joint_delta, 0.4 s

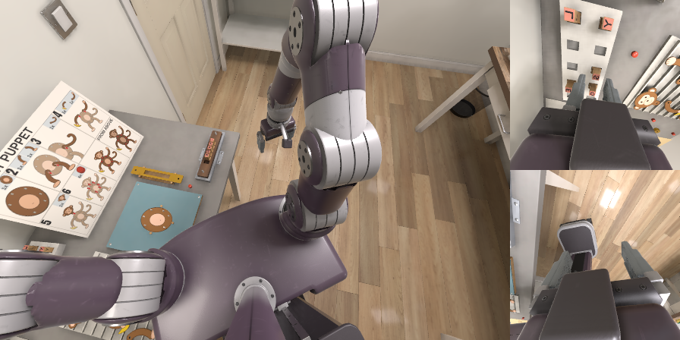R joints 12 10 28 122 0 20 -12, 332 -246 125, 0 0 -100, 0 -100 0, 94. L joints 68 38 26 79 0 37 -96, 232 602 79, 0 0 -100, -47 -88 0, 36. Torso joints 769. Base. Camera -3 -22 762, 38 -17 -91, -40 -92 0

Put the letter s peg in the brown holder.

R500500500500500500499500 L499529513489500469500500 B500500500
